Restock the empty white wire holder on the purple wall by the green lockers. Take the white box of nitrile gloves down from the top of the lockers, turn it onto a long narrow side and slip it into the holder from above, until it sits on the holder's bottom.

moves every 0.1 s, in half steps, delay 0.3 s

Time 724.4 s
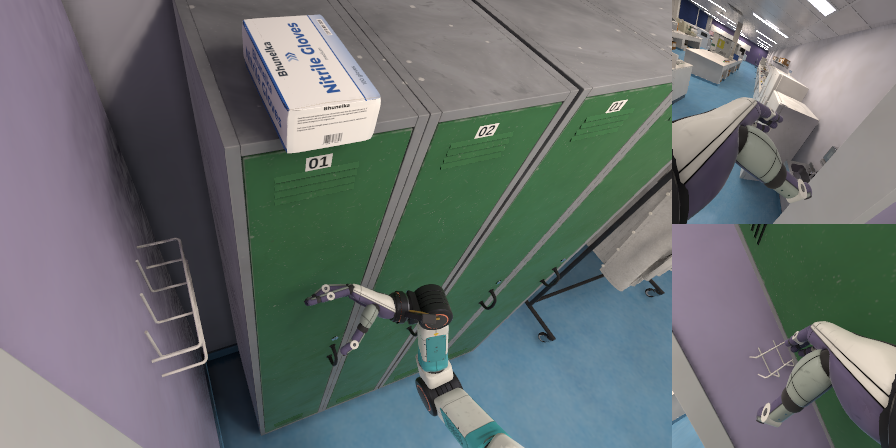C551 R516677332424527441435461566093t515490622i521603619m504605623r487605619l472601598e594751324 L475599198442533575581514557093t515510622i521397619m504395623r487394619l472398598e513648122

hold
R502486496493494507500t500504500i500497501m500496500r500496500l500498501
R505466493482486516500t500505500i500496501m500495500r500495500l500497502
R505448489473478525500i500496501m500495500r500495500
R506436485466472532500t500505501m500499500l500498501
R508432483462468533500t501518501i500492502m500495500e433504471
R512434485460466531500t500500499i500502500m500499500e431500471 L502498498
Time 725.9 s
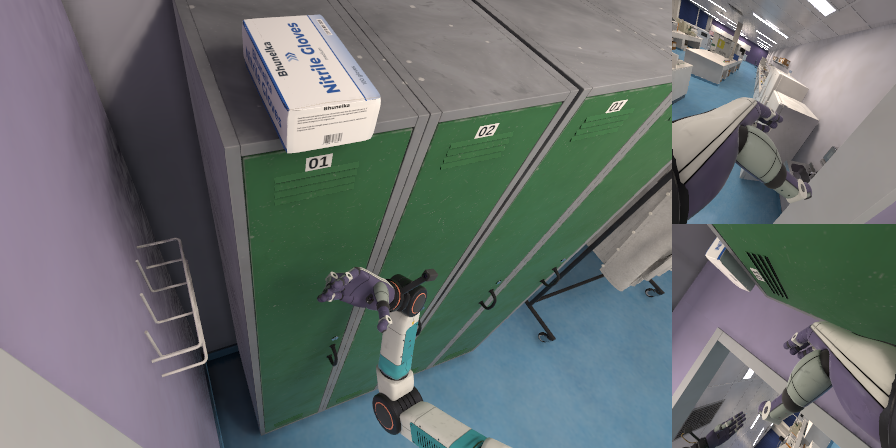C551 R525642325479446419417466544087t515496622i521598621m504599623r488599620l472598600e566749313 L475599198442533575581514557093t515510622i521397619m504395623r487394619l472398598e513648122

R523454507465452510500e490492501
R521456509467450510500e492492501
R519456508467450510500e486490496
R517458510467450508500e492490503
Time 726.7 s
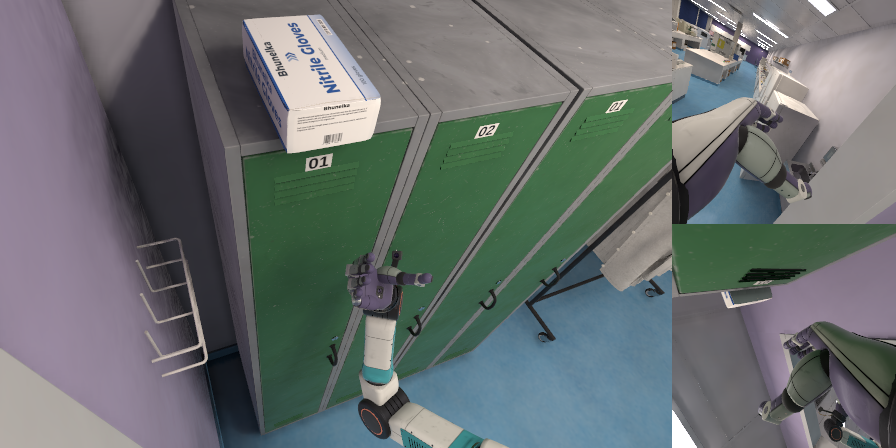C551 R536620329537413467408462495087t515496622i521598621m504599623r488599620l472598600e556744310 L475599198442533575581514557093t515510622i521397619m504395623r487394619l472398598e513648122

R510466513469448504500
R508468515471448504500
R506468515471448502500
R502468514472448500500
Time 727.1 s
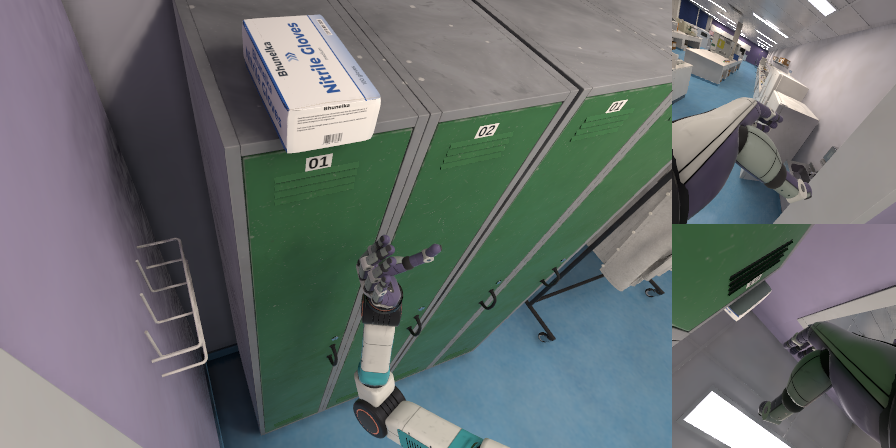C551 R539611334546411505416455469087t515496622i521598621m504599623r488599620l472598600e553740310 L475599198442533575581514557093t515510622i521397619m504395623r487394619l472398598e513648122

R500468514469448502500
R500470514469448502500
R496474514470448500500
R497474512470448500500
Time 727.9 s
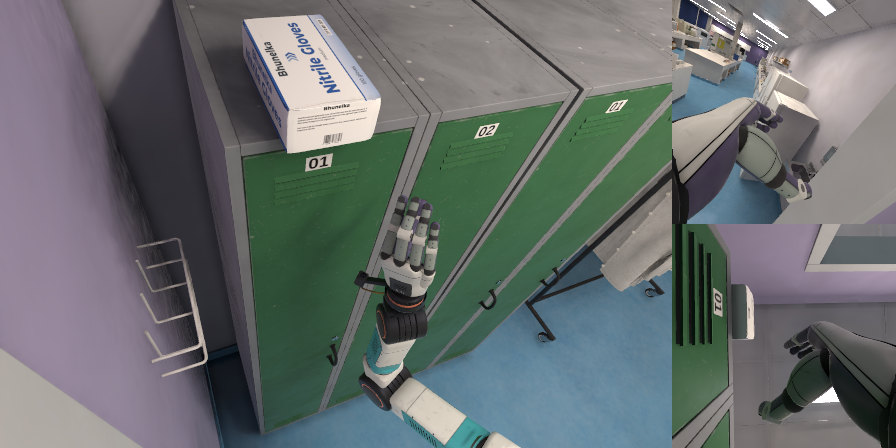C551 R537599343516432571457430443087t515496622i521598621m504599623r488599620l472598600e554729322 L475599198442533575581514557093t515510622i521397619m504395623r487394619l472398598e513648122

R489480507464452497500
R489480505462454497500
R490482503462454497500
R490484501460456497500
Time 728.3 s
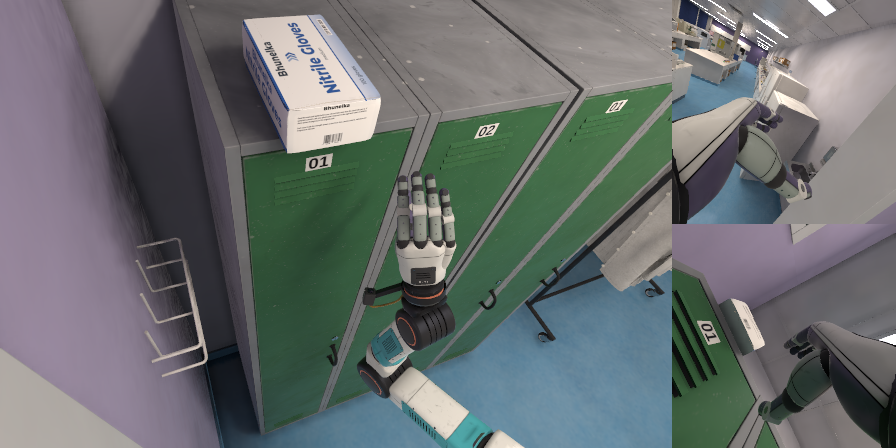C551 R534595346484453587477416450087t515496622i521598621m504599623r488599620l472598600e552719326 L475599198442533575581514557093t515510622i521397619m504395623r487394619l472398598e513648122

R490484501456458496500
R490484501454460494500
R490488497455462492500
R495490495455468492500
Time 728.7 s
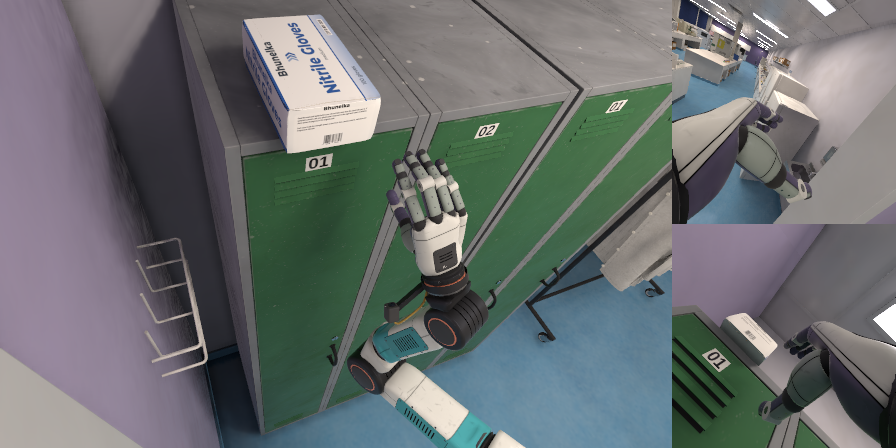C551 R530592347453480586489405472088t515496622i521598621m504599623r488599620l472598600e544705324 L475599198442533575581514557093t515510622i521397619m504395623r487394619l472398598e513648122

R497492496461474493500
R496494498469480494500
R498496498480488496500
hold
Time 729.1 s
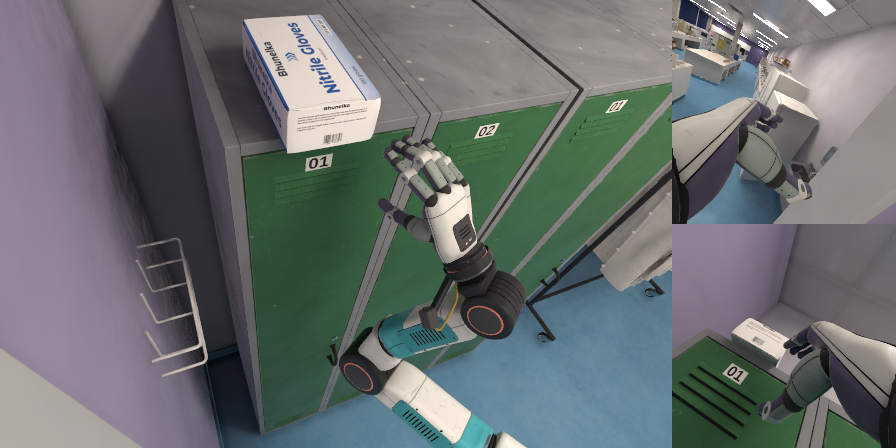C551 R527591345431511572487401503088t515496622i521598621m504599623r488599620l472598600e538687319 L475599198442533575581514557093t515510622i521397619m504395623r487394619l472398598e513648122

hold
hold
R502494500e507498509 L502494500e487500510
R502480500e514488518 L502480500e466496526
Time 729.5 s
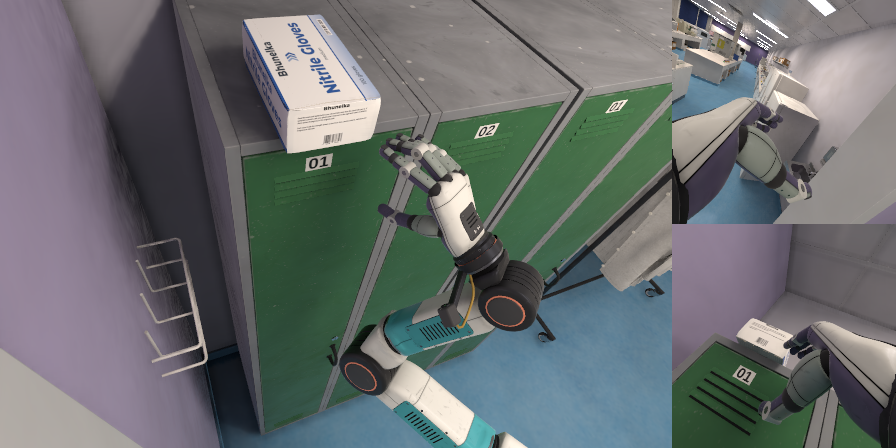C551 R526590345426521564484402514088t515496622i521598621m504599623r488599620l472598600e537679316 L475599198442533575581514557093t515510622i521397619m504395623r487394619l472398598e513648122

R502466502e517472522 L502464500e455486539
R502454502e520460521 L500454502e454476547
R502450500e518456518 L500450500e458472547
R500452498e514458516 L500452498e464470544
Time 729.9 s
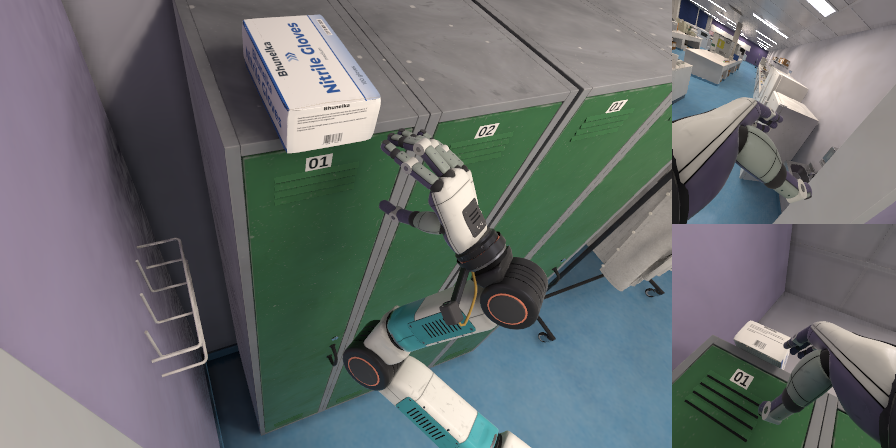C551 R527587345426521564484402513088t515496622i521598621m504599623r488599620l472598600e538677318 L476596198442533575581514556093t515510622i521397619m504395623r487394619l472398598e509647125

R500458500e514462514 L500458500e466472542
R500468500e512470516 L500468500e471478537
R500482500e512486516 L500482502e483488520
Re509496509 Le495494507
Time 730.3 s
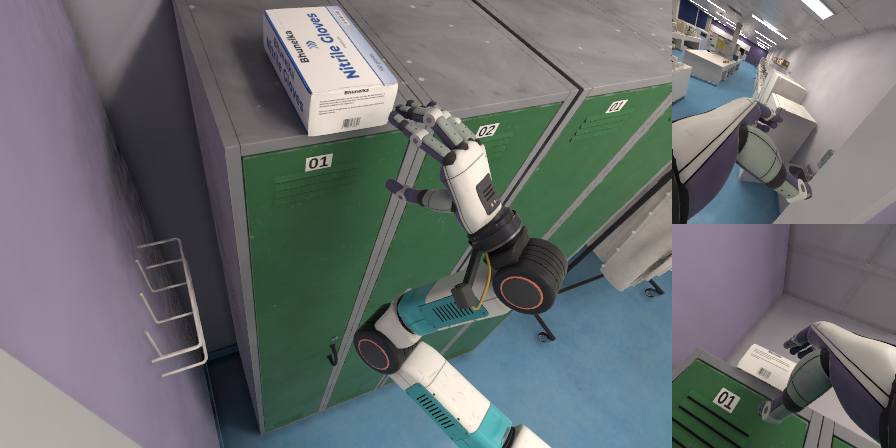C551 R526577345426521564484402513088t515496622i521598621m504599623r488599620l472598600e542668322 L476585198442533575581514556093t515510622i521397619m504395623r487394619l472398598e500641135

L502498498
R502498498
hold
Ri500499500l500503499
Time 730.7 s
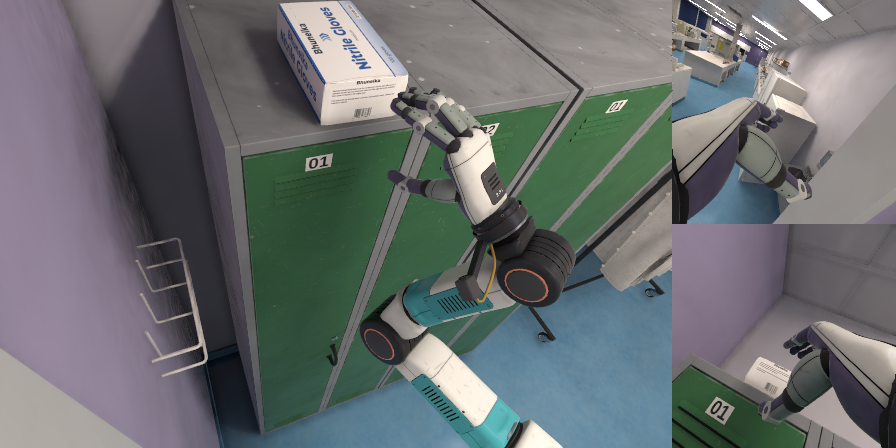C551 R526574345426521564484402513088t515496622i521598621m504599623r488599620l472598600e544664325 L475582198442533575581514556093t515510622i521397619m504395623r487394619l472398598e496638140

R497494506496506498500t500503500i500496501m500496500r500497500l500501500
R493486511491514495500t500507500i500493502m500493500r500493500l500497501
R488478515485520490500t500510500i500493502m500490500r500490500l501494503
R484474518483526488500t500511500i500492501m500489500r500490500l501493503
R483472520481528488500t500510500i500491501m500495500r500491500
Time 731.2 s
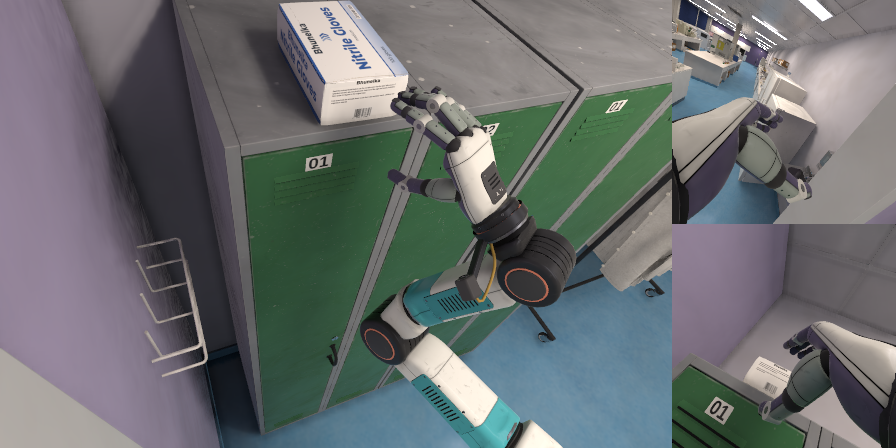C551 R526573346428522565484402515086t515497622i521597621m504598623r488598620l472599600e544663325 L475582198442533575581514556093t515510622i521397619m504395623r487394619l472398598e496638140

R483472522481528488500i500495500m500495500r500496500l500495502
R483472522483528488500t500499500i500496500m500496500r500497500l500494502
R481474522483528488500t500498500l500494502
R481476526481524488500t500500499l500499501
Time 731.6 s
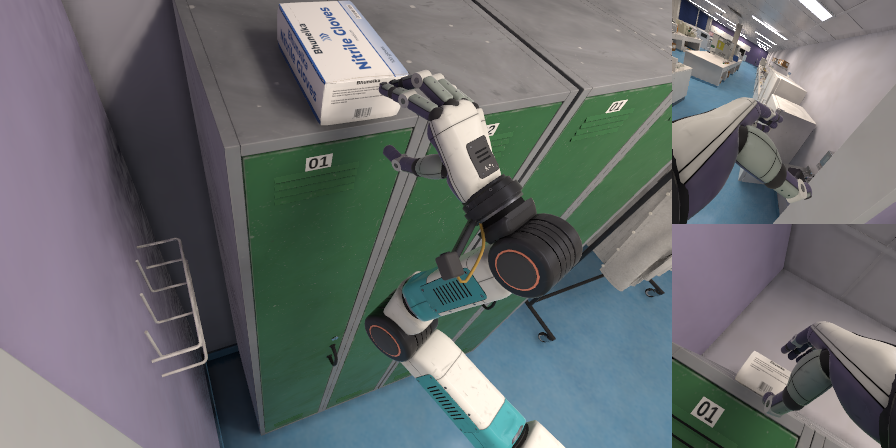C551 R523569350443537573479407531062t515509622i521586623m504586623r488586620l472592603e545653323 L475582198442533575581514557093t515510622i521397619m504395623r487394619l472398598e496638140

R480480532479522487500t500500499i500499500l500499500
R481494542477516487500t500506499i500496500m500498499l500498501
R479508552477506489500t500500501i499500500m500500499l500501500
R482516546481500494500t500501500i500499500m500499500l500499500
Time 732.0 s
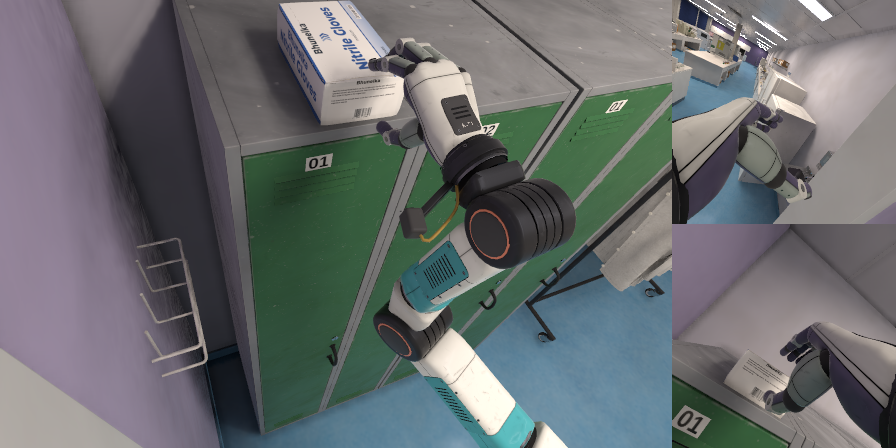C551 R519564356463552577478415548058t515510622i521583623m504583623r488583620l472586605e546640319 L475582198442533575581514557093t515510622i521397619m504395623r487394619l472398598e496638140

R490518531488498497500i500502500m500501500
R496512516494500497500m500501501
R500504504498500500500l500498501
R500500500
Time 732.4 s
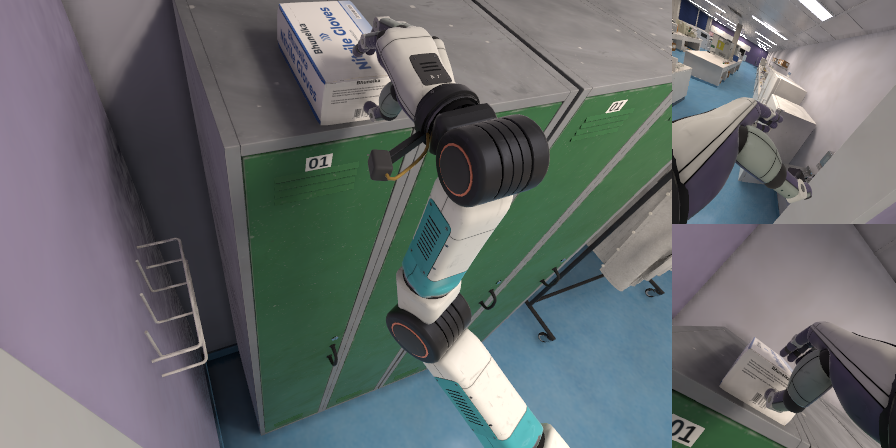C551 R515565365473568569476426563054t515512622i521581623m504582622r488583620l472586605e549631315 L475582198442533575581514557093t515510622i521397619m504395623r487394619l472398598e496638140

Rt500500501
Rl500501500
hold
R500502500
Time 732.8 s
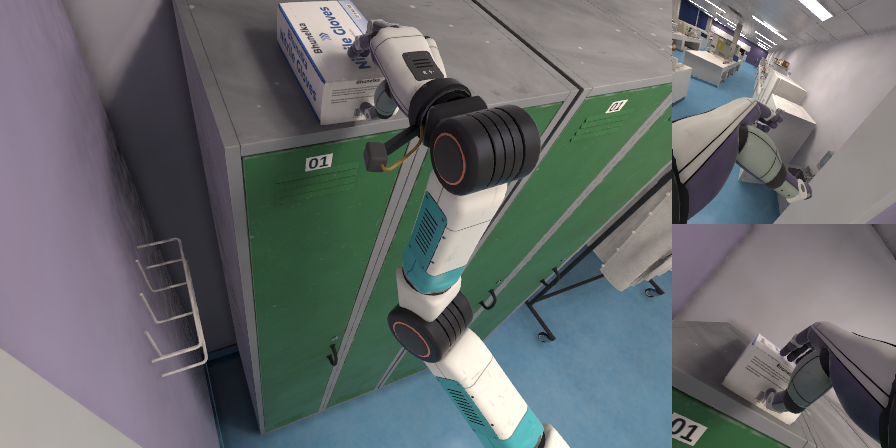C551 R514567367474570567475428565055t515512621i521582623m504583623r488583620l472583606e549631315 L475582198442533575581514557093t515510622i521397619m504395623r487394619l472398598e496638140

R500508502
R502512502t500501500
R502512500
R500514502t499502499
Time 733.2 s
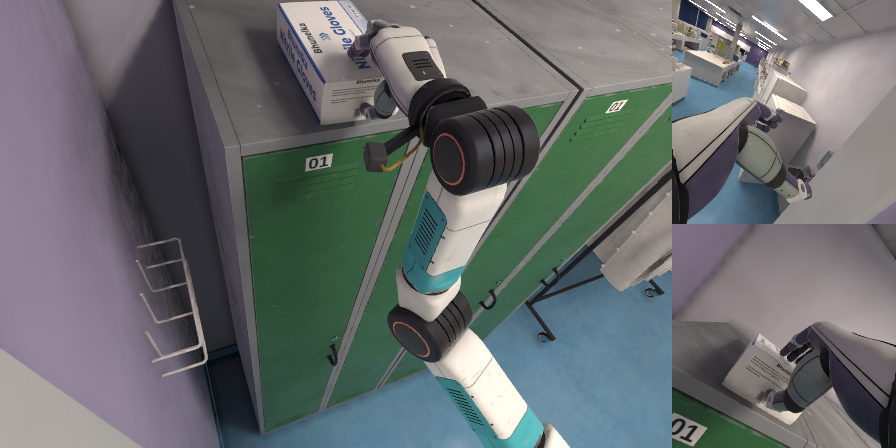C551 R514567367473570567475428565056t515512622i521582623m504583623r488583620l472584606e549631316 L475582198442533575581514557093t515510622i521397619m504395623r487394619l472398598e496638140

R500518502
R500518502t500500499m500499499r500501500
R500516496t501504500i500493501m500497500l500497501
R503512490t501507500i500491501m500494500r500499500
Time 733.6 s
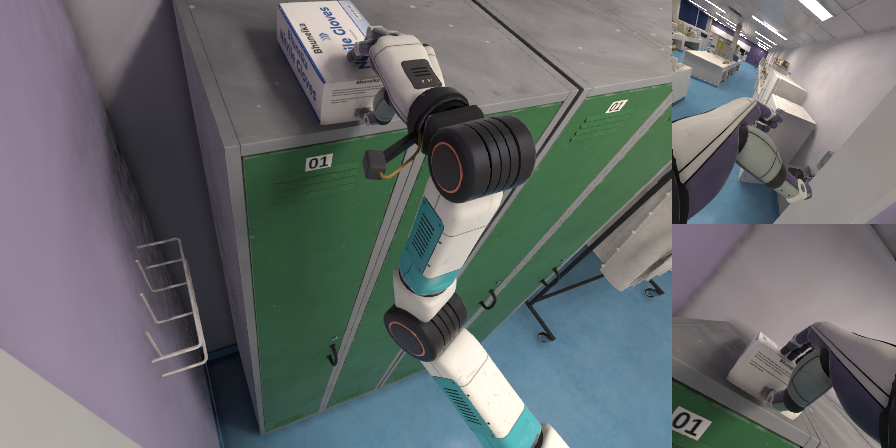C551 R515569367473569567475428564058t515513622i521585623m504586623r488584620l472584606e548634317 L476582198442533575581514556093t515510622i521397619m504395623r487394619l472398598e496638140

R506510487r500499500
R506508483r500499500l500499500
R507508479r500499500
R507508479
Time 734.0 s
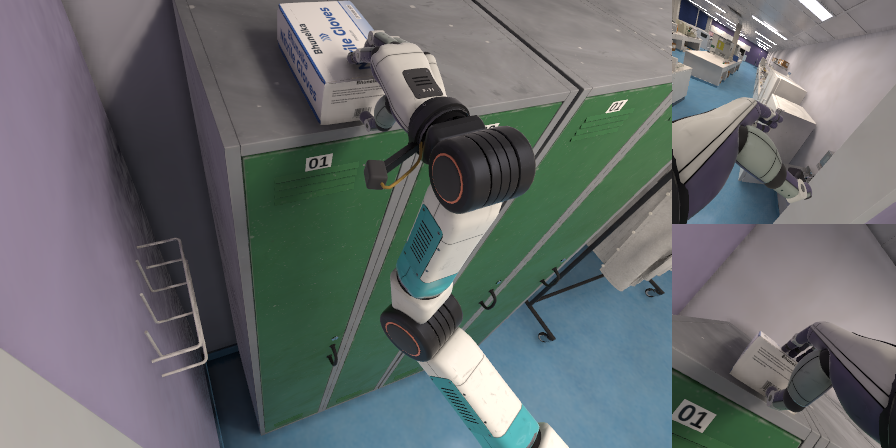C551 R515570365473568568475427564060t515517622i521591622m504592623r487589620l472582606e547636317 L475582198442533575581514556093t515510622i521397619m504395623r487394619l472398598e496638140

R504508482
R504508482
R507508479
R507508479
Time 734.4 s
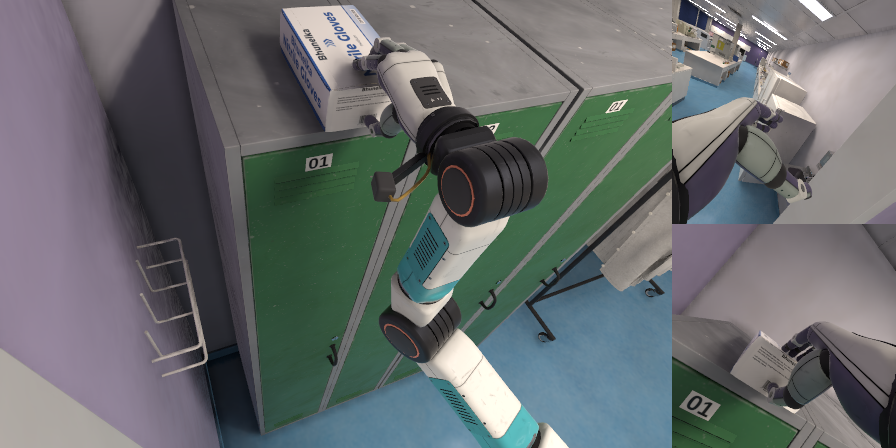C551 R517570361473568568475427564056t516520621i521591622m504592623r487590619l472581606e547636317 L476582198442533575581514557093t515510622i521397619m504395623r487394619l472398598e496638140

R506508481
R504508484
hold
R500508496
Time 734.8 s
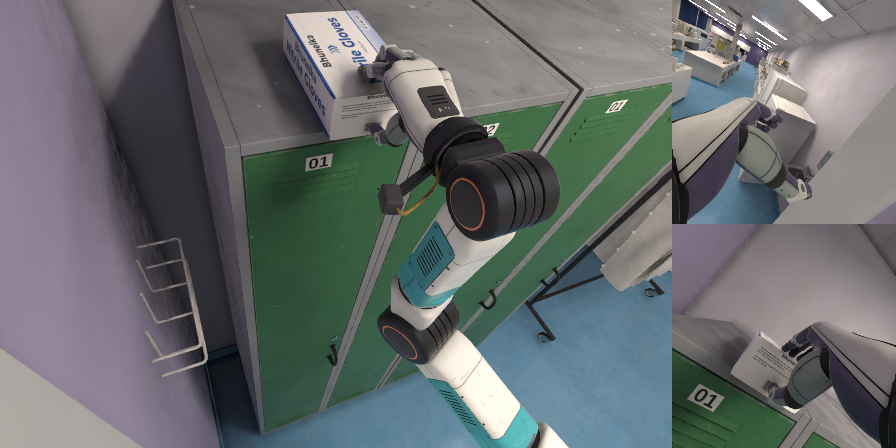C551 R519571357473568568475427564056t516521621i521591622m504592623r487590619l472581606e546636316 L475582198442533575581514557093t515510622i521397619m504395623r487394619l472398598e496638140

hold
hold
R498506498l501499500
R501498494t500497501i500490501m500493500r500500501l500501500
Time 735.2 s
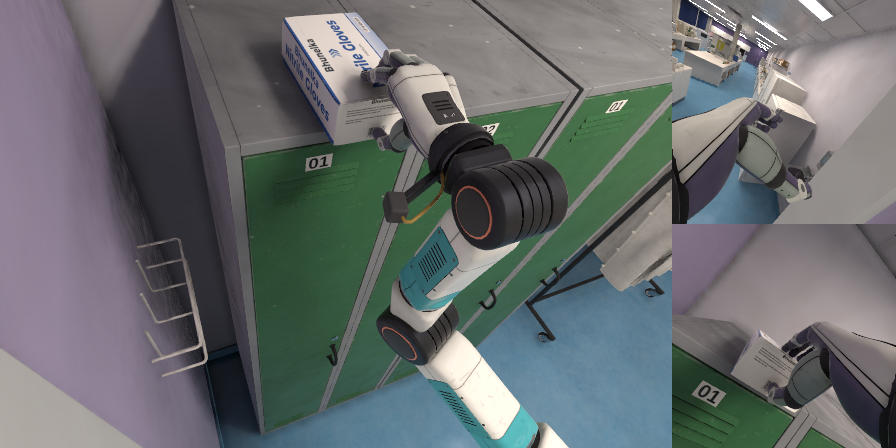C551 R519571356473568568475427564056t516521621i521591622m504593623r487590619l472581606e546636316 L475582198442533575581514556093t515510622i521397619m504395623r487394619l472398598e496638140

R503488490t499488501i500498500m500499500r500503500l500507498
R503480488t499479501i500506499m500506500r500508500l499514495
R503474488t500480500i500510498m500509500r500509500l500514495
R505474491t500487499r500506500l500508497
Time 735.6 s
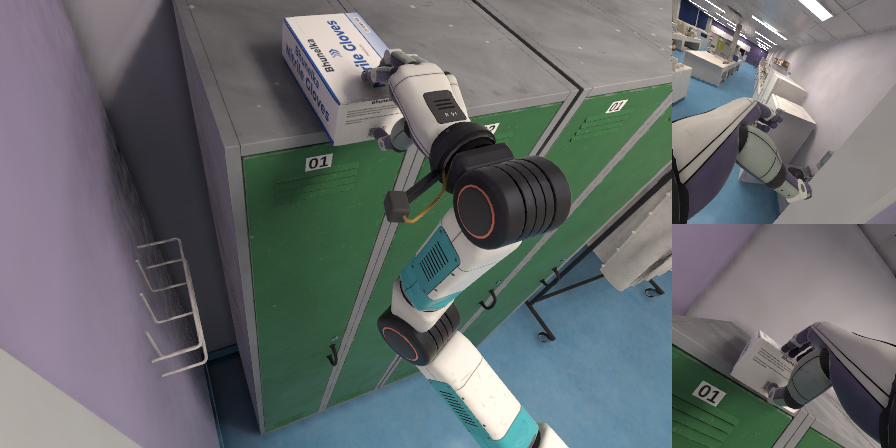C551 R520570355473569567475428564056t516519622i521589623m504590623r487590620l472581606e546635315 L475582198442533575581514556093t515510622i521397619m504395623r487394619l472398598e496638140

R505480493
Rl500502499
R500496498
hold
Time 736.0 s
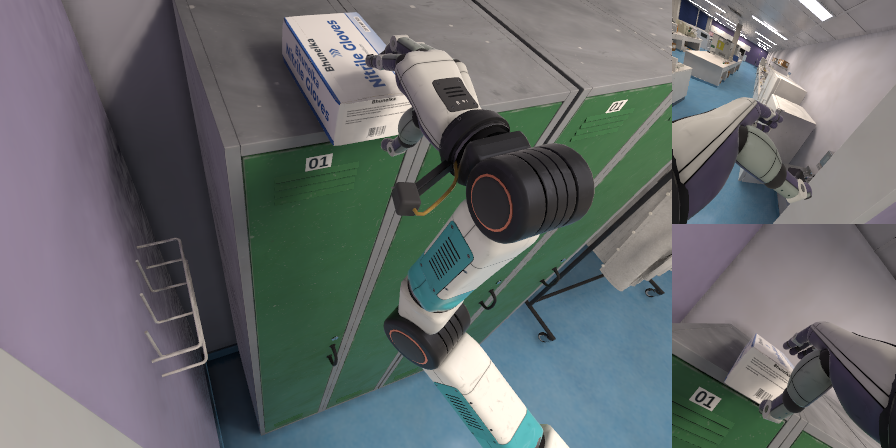C551 R520565353473570567475428565086t515497622i521597621m504598623r487599620l472596601e547630312 L475582198442533575581514557093t515510622i521397619m504395623r487394619l472398598e496638140

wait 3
R502500500
R504500500
hold
R502498500
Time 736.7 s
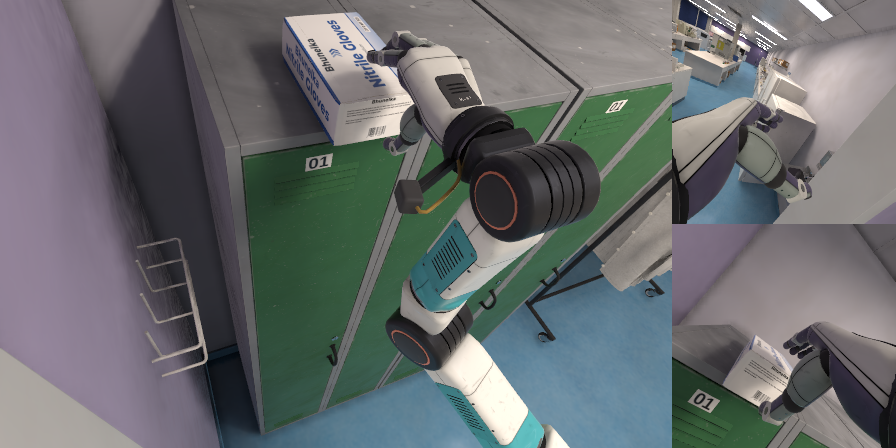C551 R520564352473570567475428565087t515496622i521598621m504599623r487599620l472597601e548629312 L475582198442533575581514556093t515510622i521397619m504395623r487394619l472398598e496638140

hold
hold
R510504499506490503500
R520508502511482507500
R528510505515476510500
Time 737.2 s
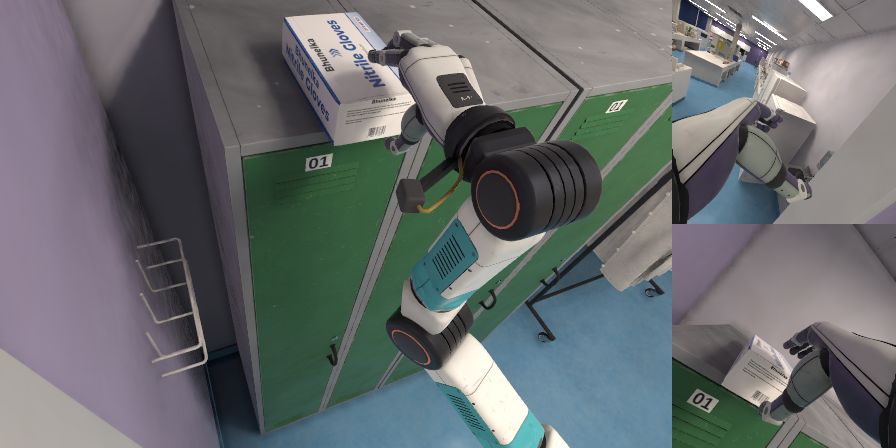C551 R521564353473570567475428565087t515496622i521598621m504599623r487599620l472597601e548629312 L475582198442533575581514556093t515510622i521397619m504395623r487394619l472398598e496638140

R531510506517472512500
R533512506517470512500
R532512504517468512500
R531512506517470512500
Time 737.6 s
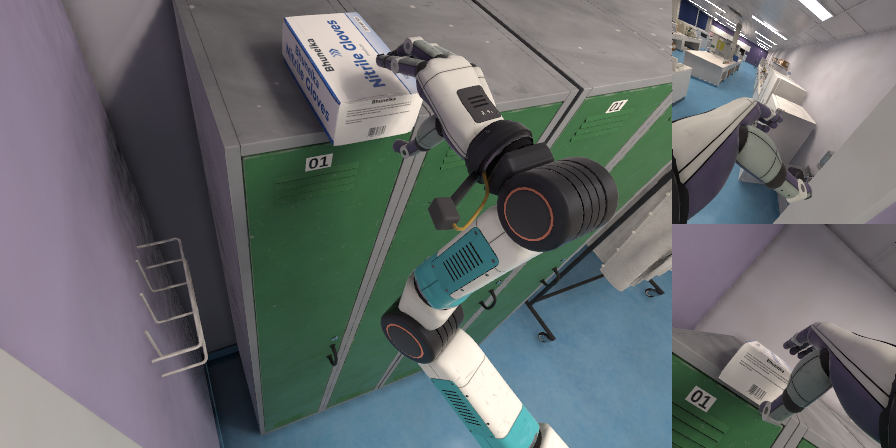C551 R524565353460561568470421554087t515496622i521598621m504599623r487599620l472597601e547634316 L475582198442533575581514556093t515510622i521397619m504395623r487394619l472398598e496638140

R529514508517472512500
R515516510520480517500
R498520514524490521500
R486522516521496523500
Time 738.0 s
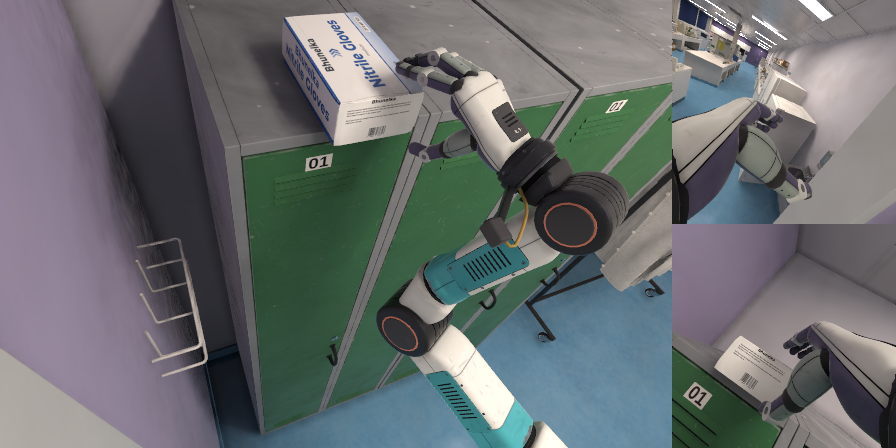C551 R530568354439548563468412535087t515496622i521598621m504599623r487599620l472598601e548643322 L475582198442533575581514556093t515510622i521397619m504395623r487394619l472398598e496638140

R482518518519500523500
R480510518512500514500
R480504518
R488500513
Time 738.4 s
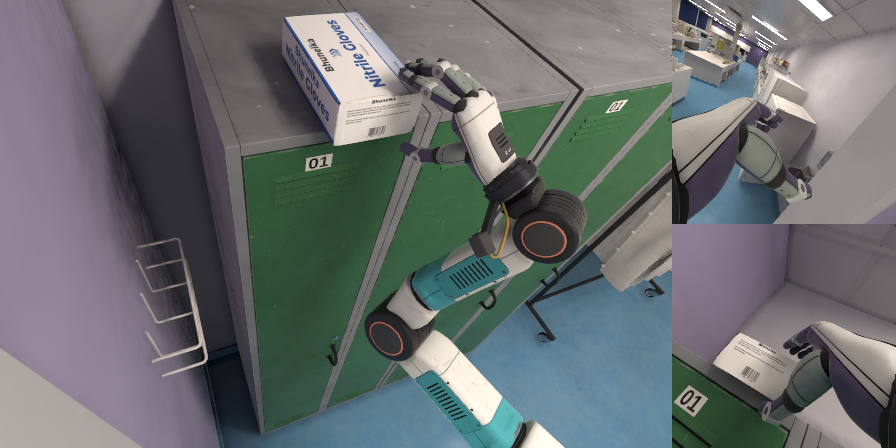C551 R529571358428526565481403518087t515496622i521598621m504599623r487599620l472598601e545657325 L475582198442533575581514556093t515510622i521397619m504395623r487394619l472398598e496638140

hold
R500500500
hold
Rt500502500i500498500r500499500l500501499
